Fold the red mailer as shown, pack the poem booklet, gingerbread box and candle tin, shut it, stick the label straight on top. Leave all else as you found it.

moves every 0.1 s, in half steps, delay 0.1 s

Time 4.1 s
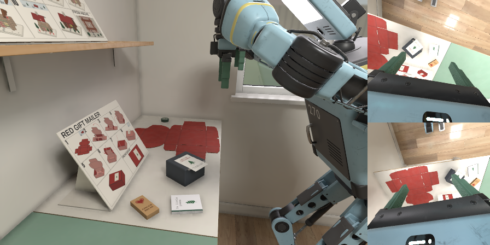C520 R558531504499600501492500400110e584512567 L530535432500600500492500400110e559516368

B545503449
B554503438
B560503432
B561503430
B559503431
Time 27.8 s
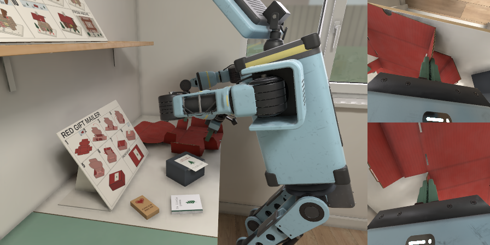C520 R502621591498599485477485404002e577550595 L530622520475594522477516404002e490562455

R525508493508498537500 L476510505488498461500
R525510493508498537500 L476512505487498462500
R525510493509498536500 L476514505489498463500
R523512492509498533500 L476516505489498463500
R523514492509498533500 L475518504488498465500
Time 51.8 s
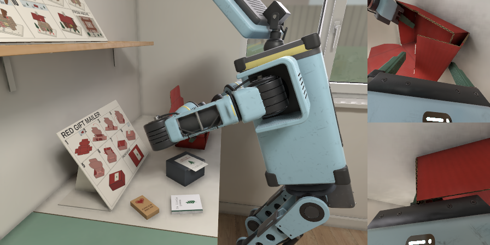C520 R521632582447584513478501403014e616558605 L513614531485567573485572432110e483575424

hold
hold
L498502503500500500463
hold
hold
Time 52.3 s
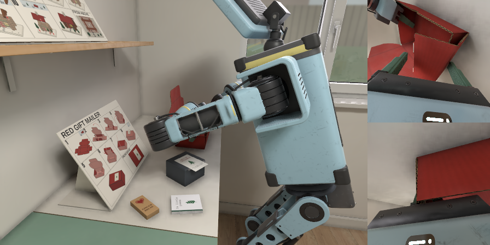C520 R521633583447584513478501403014e616558605 L513614531485566573484572432095e483575424

hold
hold
hold
L499502502500500500480
L498508496495500501500
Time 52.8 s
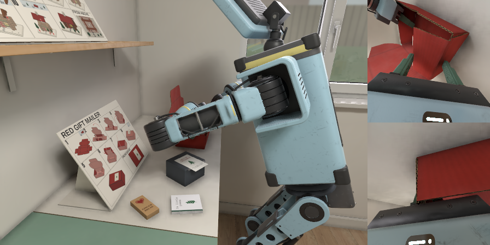C520 R521633583447584513478501403014e616558605 L513614531485566573484572432072e483575424

L497512494489500503468
L498514492486498504500
L498514492486498504489
hold
L499506502495500501500
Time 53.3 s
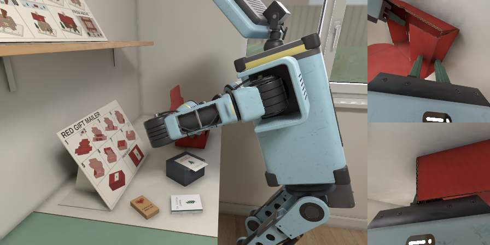C520 R521632583447584513478501402015e616558605 L512617528481573566483563424031e483573426

L499512502486496508500
L498518503473494514500
L500526504467492518500
L500526504466492519496
L499530502466494519500
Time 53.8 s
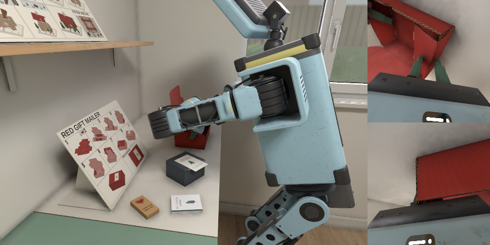C520 R521633582447584513478502403014e616558605 L512620528470581550480546413030e484571436

L498532503466496519493
L497536501466496519500
L496538502466496519492
L486542496466498519500
L477544496468500519490
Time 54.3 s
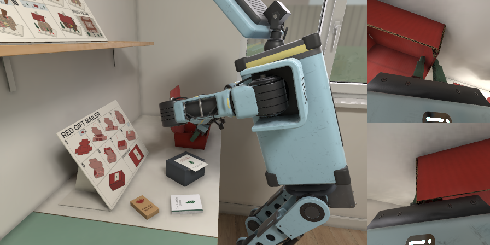C520 R521633582447584513478501403015e616558605 L512625527451584522478513403019e491568453

L478538494480498511491
L483530497491498504493
L489520498498500499494
L491518499497500498504
L491518495487500502500
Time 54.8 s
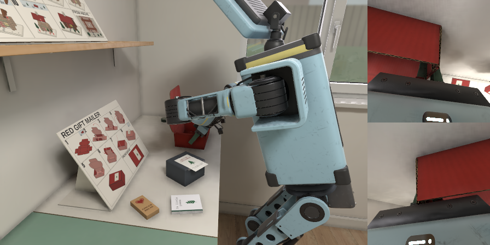C520 R521633582447584513477501403015e616558605 L510629527445582513478501402009e495568460

L492514491479502504500
L494512490483500502500
L495518493
L495522493
R497520501 L495522493
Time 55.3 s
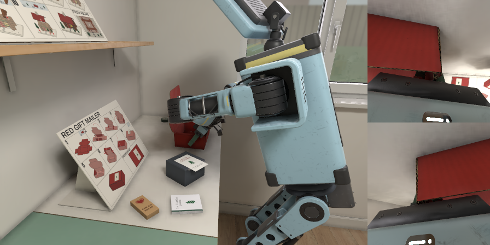C520 R521633583447584513477501403014e616558605 L509631526444582505478491403015e497568462

R499514502 L495522493
R497506501 L494524494
R497504501 L492534493496500502497
L492546493
L492546493
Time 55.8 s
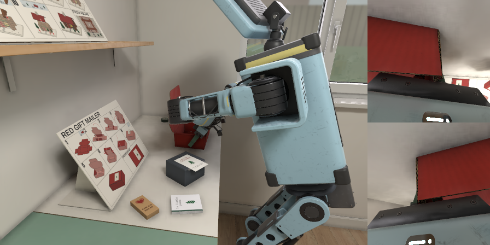C520 R521632582446583513478501403014e616558605 L510633526446584504478491403015e497568462

hold
hold
L490538494498500511500
L489524498508500509500
L490512501518500508500
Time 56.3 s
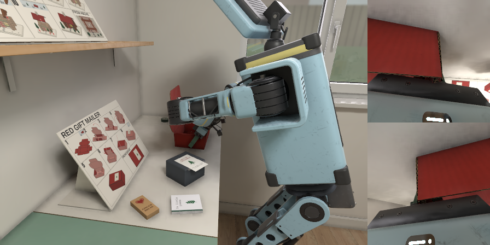C520 R521632582446583513478501403014e617558605 L510633526448585505478492403014e497569462

L490508501516502509500
L489510498507502508500
hold
hold
hold
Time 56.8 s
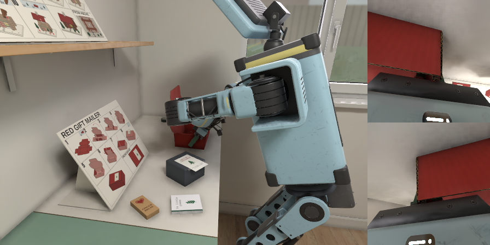C520 R521632583446583514477501403014e617558605 L510633527448584512479500402012e495569459

R497512501 L492504498
R497516501 L493496500501502505488
L492496502
hold
R497516501
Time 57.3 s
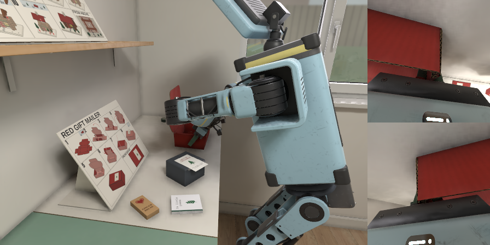C520 R521632583446583514477501403014e617558605 L509632527446584512478500402009e495568459

L497502501498500503504
L498502496488500505500
L497504494480500507500
L497510494484500504500
L498518496
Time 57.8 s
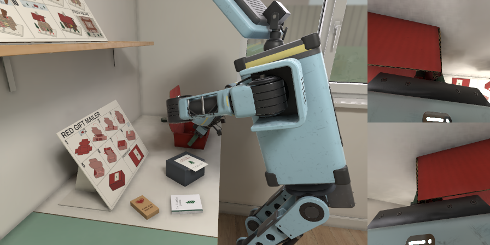C520 R521632583446583514477501403014e617558605 L509631527444583505478492403014e496567462

L498522496
L498524496
L498524496496500502497
L496526495
L496538495498500503500
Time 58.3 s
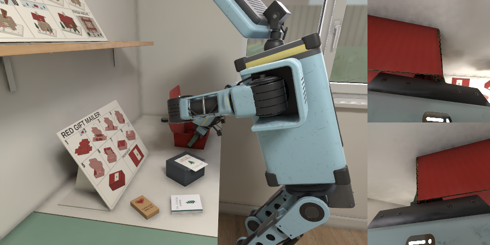C520 R521632583446583514477501403014e616558605 L509632526445583504478491403015e497568462

L496550495
L496550495
L493546496497502510508
L490542497497502512507
L490540497499502513500
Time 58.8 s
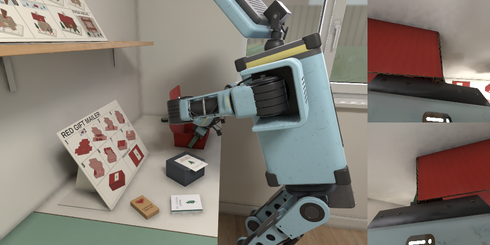C520 R521632583446583514478501403014e616558605 L510634526449586504478491403015e497568462

L490526501509500512500
L493514505519500511500
L493510505516500512500
L493514500
hold
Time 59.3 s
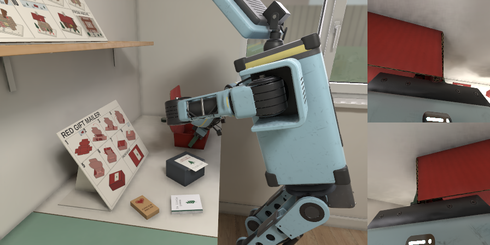C520 R521632583447584513477501403014e616558605 L510633528448585511479500402014e495569460

hold
hold
R497508501499500502522e499496502 L495508497500502507522
R497498501 L495500497
R497484501 L496486500
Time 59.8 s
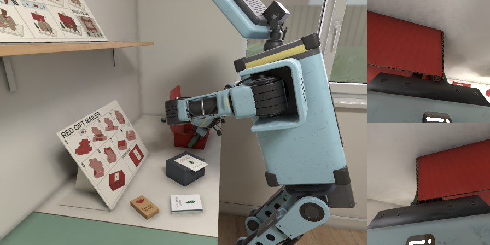C520 R521632582447584513477501403021e616557605 L509633527447584511479500402029e495568460

R497472501 L496474500
R498466499501500503500 L498468499
R500470500 L500470500
R502482501 L502482501
hold
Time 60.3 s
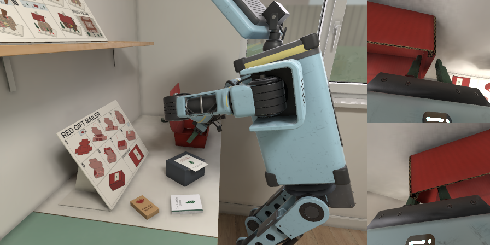C520 R521625583446583513477501403037e618555606 L509626527445583512478500402036e494565460

R500502500
L500502500
hold
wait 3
R501504498 L501502498
L502502497
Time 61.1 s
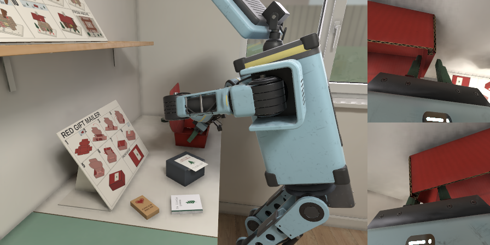C520 R521624583446583513477501403037e618554606 L509625527445583512478500402036e494564460

R501502498
hold
hold
R500518500500500500490 L500526500501500498486
R500534500500500500490 L500548500501500498478
R500534500500498500490 L500548500
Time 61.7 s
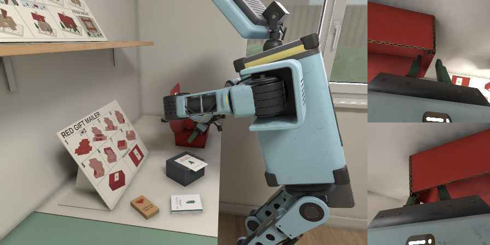C520 R521626582446583513477501403035e618555606 L509627527445583512478500402032e494565460

R499520502500500500486 L500532500
R501510503 L501520498
R500508496498500499493
R500506496498500499493
R498506492500500500495
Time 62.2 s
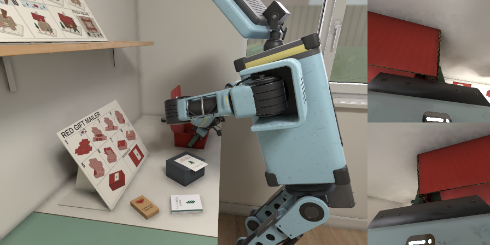C520 R521630584445583513478501403010e618557605 L509633527447584513478501402014e495568459

R499506490500500500495
R498506492501500498504
R499506497511500497500
R501506505521500496500
R501510503515500497500
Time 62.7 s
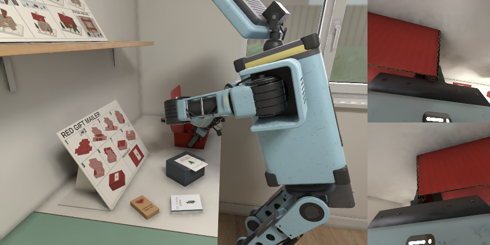C520 R521631584446583515478504402014e617557605 L509633527448584513478501402014e494568459

R500516500
R501520498501502498497e489504498
R501518498
R501518498
R501520498
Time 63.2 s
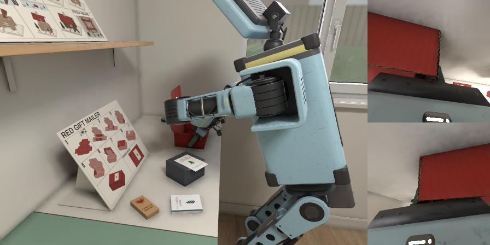C520 R521632584447582520478510403015e615558605 L509633527448584513478501402014e494568459

R501532498
R501546498
R501546498
R499544497502500504506
R495502504500500500500 L496502502500500500500
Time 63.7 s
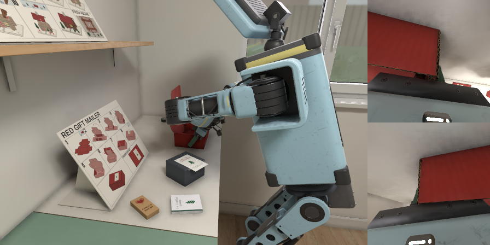C520 R522633584450584520478510403016e614558605 L509633527448584513478501402014e495568459

hold
hold
hold
hold
R501510498496502507500
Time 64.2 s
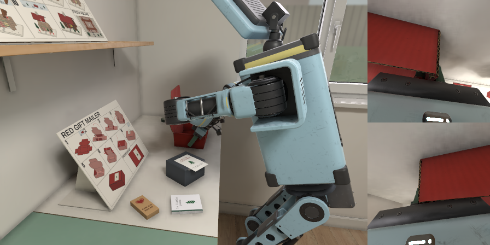C520 R521633584450584518479508403014e614558605 L509633527449585513479502402014e494568459

R501512494491502511500
R504514493493500508490
R505514496497500505500
R503516495501500503489
R504516498
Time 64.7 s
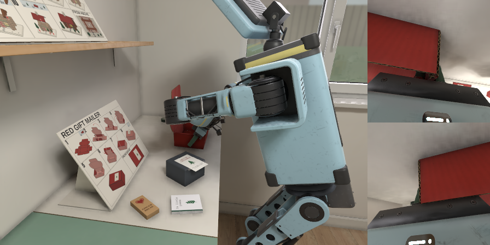C520 R521632584446583514478502402010e617558605 L509632527448585513478502402014e494568459

R504518498
R504528498
R504540498
R504542498
R504538498
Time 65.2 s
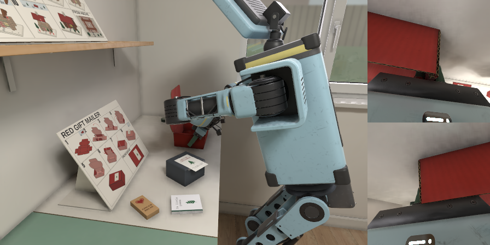C520 R521633584446583513479501402009e616558605 L509632527448584513479502402014e494568459

R504526498502504504500
R504512498501504503500
R504510498 L499504502
hold
hold
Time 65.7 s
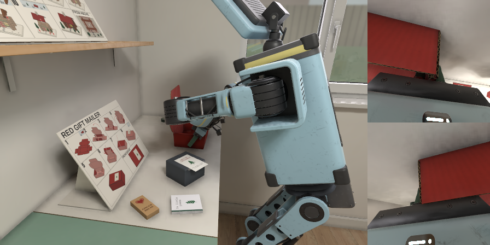C520 R521633584446583513479501402009e617558605 L509633527449585513479502402014e494568459

R502504497501502503527 L498498503499500502522
R502496497 L500490504
R502482497 L500478504
R500472500 L499468502
R499464502e505480503 L498464499
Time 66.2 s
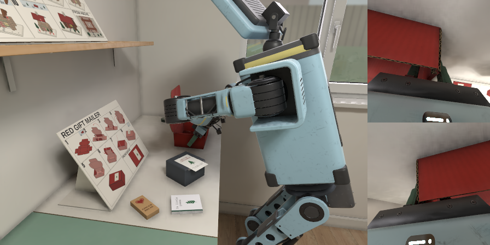C520 R521631583445582513478501402036e618558605 L509630528448585512478501402036e494567460

R500468500e501480503 L498470499
R500480500 L500482500
hold
L500500500
hold
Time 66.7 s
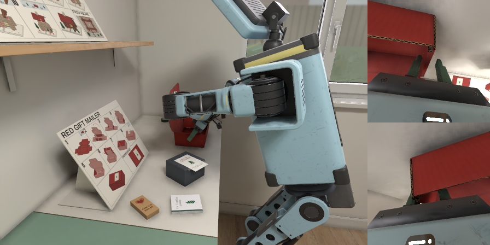C520 R521624583444582513478501403037e619554606 L509624528448584512478501402036e493563460

hold
hold
R500520500501500498490
R499536502499500497490
R500534500498500499490
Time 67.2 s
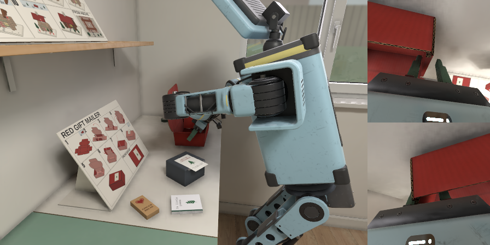C520 R521626583445582514478501403036e618555606 L509624528448584512478501402036e493563460

R502520501500500500490
R502510501500500500490
R500506500500500500496
R500502500500500500494
R501502498500500500493
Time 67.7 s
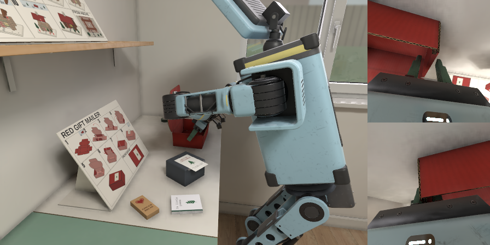C520 R521631584445582513478501403014e618557605 L509624528448584512478501402036e493563460

R501500498500500500494
hold
hold
R499502502501500498504
R500502504511500497500
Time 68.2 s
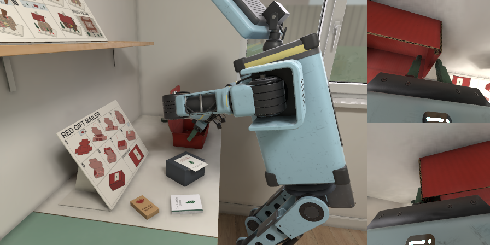C520 R521631584445582513478501403009e618557605 L509624528448584512478501402036e493563460

R501502510521500496500
R501506505515500497497
R501510503506500497500
R501514503503500499508
R501518503
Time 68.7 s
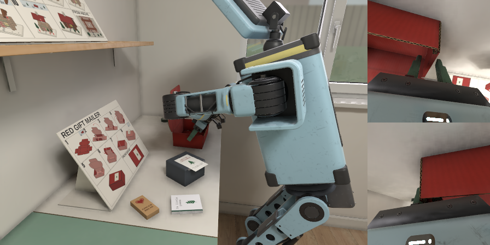C520 R521631585447582520478510403014e616558605 L509624528448584512478501402036e493563460

R501522503
R501522503
hold
hold
R501518503507500500500 L499500502
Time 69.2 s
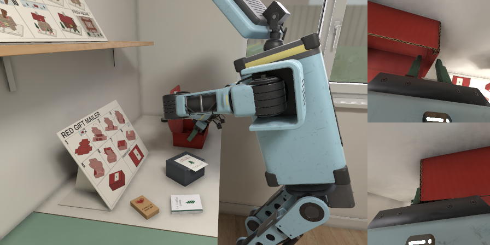C520 R521632584447583519478508403014e616558605 L509624528448584512478501402036e493563460

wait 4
L498498503
hold
hold
hold
L486518504499500502494
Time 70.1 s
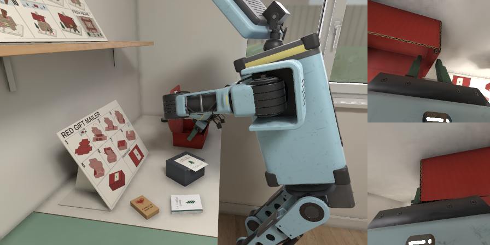C520 R521632584447583519478508403014e615558605 L509624528448584512478501402036e493563460

L476538505501500503488
L479548504500500504500
R500516504506500501490 L486546504
R491504504501500503500 L494530503
R479494504496500502510
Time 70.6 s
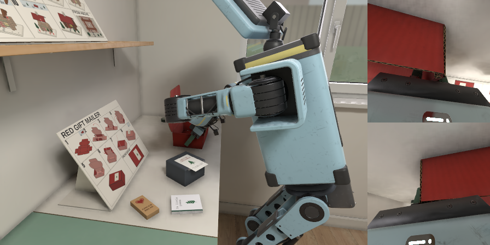C520 R521632584447583517479507402012e616558605 L505632529446583512478501402024e494566460

R463490508496502502503
R459492511495502504500
R473496510
hold
R498498503
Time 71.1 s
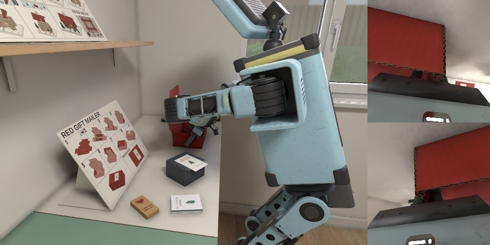C520 R514630585445583512479501402014e612558605 L505633529447584512478501402024e494567460

R499498502500502500486
R499500502e497492501
hold
hold
R500502504503502499504
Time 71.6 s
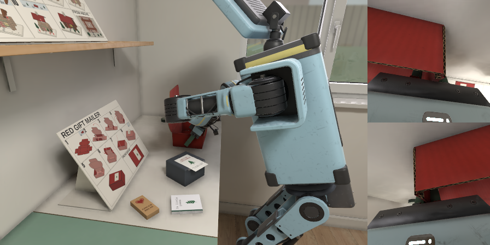C520 R514630585445583512479501402009e612557605 L505633529447584512478501402024e494566460

R499506509511502497500
R500508512521502496500
R501510510
R502514508
R502516508503502499497
